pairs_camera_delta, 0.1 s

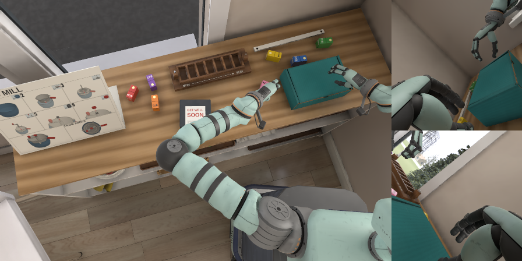R 518 -201 1123, -33 -20 92, -59 -72 -37, 35, tips 13 15 105, 18 63 106, 4 61 106. L 279 -142 1097, 37 -9 93, -60 74 31, 23, tips 12 -21 104, 18 -57 106, 3 -57 105. Base. Camera 1172, 0 -24 -97

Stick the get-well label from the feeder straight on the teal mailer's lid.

R: position x=+5 y=-32 z=+8 rotation rx=-5.0 ry=+1.4 rz=-10.9 grip=-9 thumb thumb_x=+0 thumb_y=+4 thumb_z=+0 index index_x=+0 index_y=-6 index_z=+0 middle middle_x=+0 middle_y=-6 middle_z=+0 | L: position x=-45 y=+28 z=-5 rotation rx=+0.7 ry=+1.8 rz=-5.3 grip=-1 thumb thumb_x=+0 thumb_y=+0 thumb_z=+0 index index_x=+0 index_y=+0 index_z=+0 middle middle_x=+0 middle_y=+0 middle_z=+0 | base forward=+0 left=+0 turn_left=+0.0
